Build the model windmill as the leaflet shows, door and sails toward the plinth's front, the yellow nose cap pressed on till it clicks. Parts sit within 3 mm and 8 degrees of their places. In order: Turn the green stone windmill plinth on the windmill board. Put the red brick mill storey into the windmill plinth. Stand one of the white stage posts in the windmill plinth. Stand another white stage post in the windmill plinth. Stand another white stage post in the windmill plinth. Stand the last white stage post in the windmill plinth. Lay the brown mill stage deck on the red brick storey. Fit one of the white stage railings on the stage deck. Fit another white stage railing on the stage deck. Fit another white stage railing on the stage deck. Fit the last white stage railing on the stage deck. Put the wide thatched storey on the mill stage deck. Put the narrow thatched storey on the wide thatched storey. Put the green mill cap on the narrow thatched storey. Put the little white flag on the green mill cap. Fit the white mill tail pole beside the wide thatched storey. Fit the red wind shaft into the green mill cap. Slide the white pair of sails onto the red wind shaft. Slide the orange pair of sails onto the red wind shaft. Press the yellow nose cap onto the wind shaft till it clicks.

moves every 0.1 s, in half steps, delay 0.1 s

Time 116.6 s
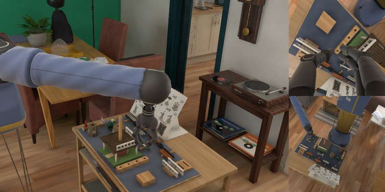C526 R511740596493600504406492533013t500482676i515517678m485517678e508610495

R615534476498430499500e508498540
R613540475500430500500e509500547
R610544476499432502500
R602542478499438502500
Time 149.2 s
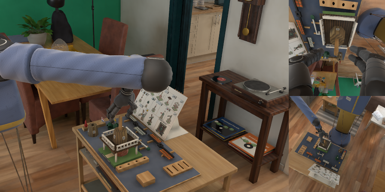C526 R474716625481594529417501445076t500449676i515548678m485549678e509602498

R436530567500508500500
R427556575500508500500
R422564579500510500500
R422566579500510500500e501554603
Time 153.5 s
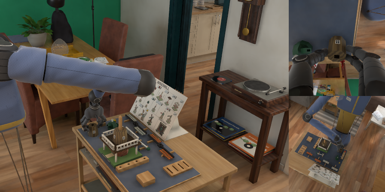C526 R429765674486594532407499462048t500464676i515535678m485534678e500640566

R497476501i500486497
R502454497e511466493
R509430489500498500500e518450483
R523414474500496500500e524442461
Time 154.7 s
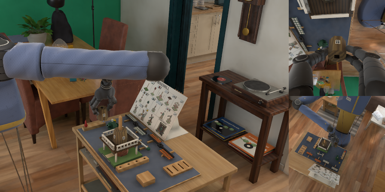C526 R449721653483594531411500454047t500465676i515535678m485534678e510608536

R550404444499492502500e499440408
R550406444499492502500e496442406
R551410442497492501500e493450411
R553432439497492501500e490466412
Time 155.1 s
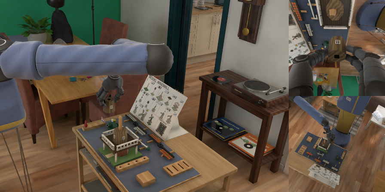C526 R460701641482594530414500448047t500465676i515535678m485534678e510594517

R562466432499494502500e486484407
R555502440500494500500
R535524461
R516530482498498499500
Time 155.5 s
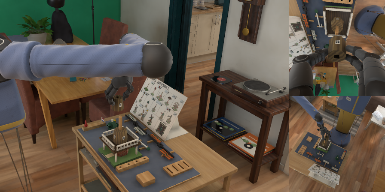C526 R472693627480593529417500444047t500465676i515535678m485534678e508590498

R503524495
R497514501
hold
hold
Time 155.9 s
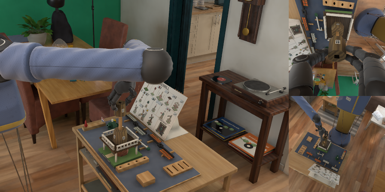C526 R475699625480594529418500443047t500465676i515535678m485534678e508593497

hold
hold
R497502501
R496504502
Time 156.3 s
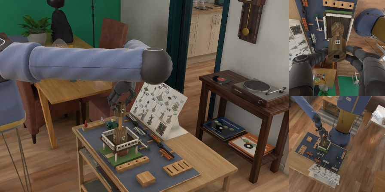C526 R475699625480594529417500444047t500465676i515535678m485534678e508593496

R496508502497500501500
R499512502
R497516501
R496520500
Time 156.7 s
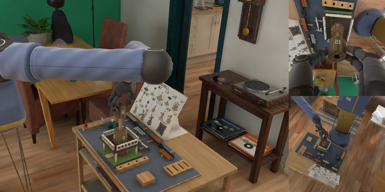C526 R475702625480594527417499444047t500465676i515535678m485534678e508594498

R496532500
R495544501e502524504
R496558502e503526507
R496566502
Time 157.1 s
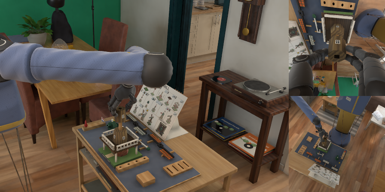C526 R475709625480594527417499444047t500465676i515535678m485534678e509598499

R495558501
R495542501
R495524501
R495512501
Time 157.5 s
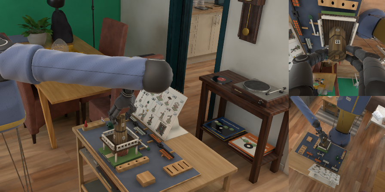C526 R475720625480594527418498443047t500465676i515535678m485534678e509604501

hold
R495500501500498500500
hold
R496498502500500500500
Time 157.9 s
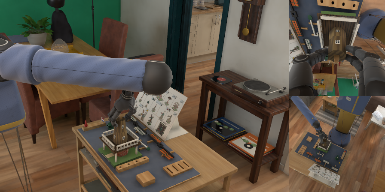C526 R475723625480594527418499443047t500465676i515535678m485534678e509606501

Rt500512497i500490498m500491498
Rt500504499i500497499m500497499
Rt500499500i500501500m500501500
Rt500498500i500502500m500502500
Rt500497500i500503500m500503500
Rt500496500i500504500m500504500
Rt500488500i500512500m500511500
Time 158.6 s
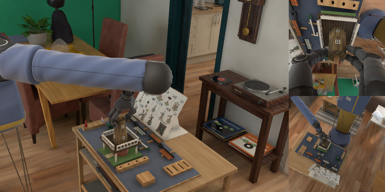C526 R475724625480594527418499443052t500462676i515538678m485536678e509606502

Ri500509500
Rt500492500
R496498500
R497496501
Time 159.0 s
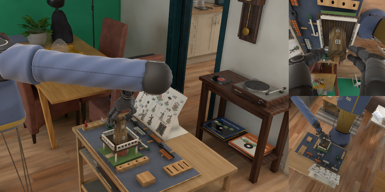C526 R475723625480594527418499443071t500452676i515547678m485545678e509606501

R500484496
R504468493
R503444490
R496432495498496499500e498462487
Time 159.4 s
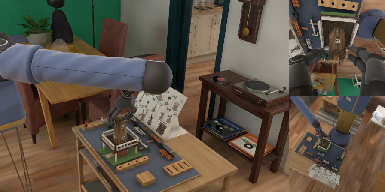C526 R475720624480594528418499443073t500451676i515547678m485547678e509604500

R465460519497486493500e505470538
R434504547497474486500e513490587
R426538572496466484500e513508625
R436552583496462484500e506514646
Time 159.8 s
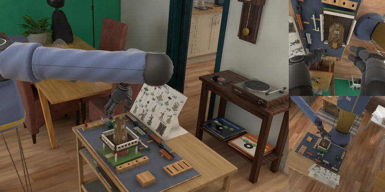C526 R469713628482595525424502435074t500451676i515547678m485547678e510599508

R456554593493460484500
R474556601495460485500
R484562605495462485500
R490558606495462485500
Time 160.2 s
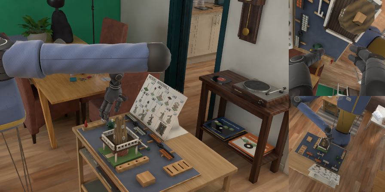C526 R460726648487598516446506416074t500451676i515547678m485547678e510602541

R491558609495460485500e463516650
R491560611492460486500
R491560611492462486500
R492560607493462489500
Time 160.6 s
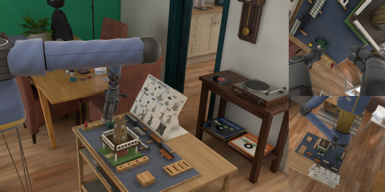C526 R458740671492599508474506403074t500451676i515547678m485547678e501606574

R494560599495464490500
R493560585495470490500
R495552551497482493500
R499540518e478524529
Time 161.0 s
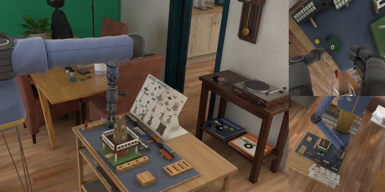C526 R457752690497600501498501400074t500451676i515547678m485547678e487612602

R501524498
hold
hold
hold
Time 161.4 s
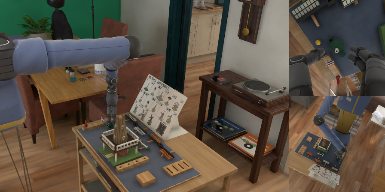C526 R457760694499600500504500400074t500451676i515547678m485547678e484615605

R496504502
R496512502
R497524501501500498500
R497532501
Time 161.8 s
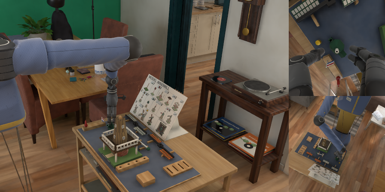C526 R457761694499600500504501400074t500451676i515547678m485547678e484616606

R496536500
R496532500
R497528501
R497526501
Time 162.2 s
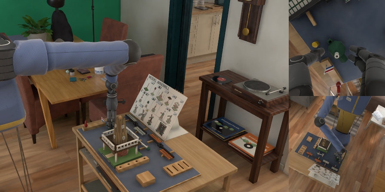C526 R457769694499600501504501400074t500451676i515547678m485547678e483621607

R497518501
R497510501
hold
hold
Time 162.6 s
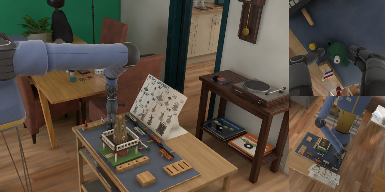C526 R457773694499600501504501400074t500451676i515547678m485547678e482625607

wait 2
Rt500504500i500496500m500496500
Rt500505500i500495500m500495500
Rt500505500
Rt500505500i500495500m500495500
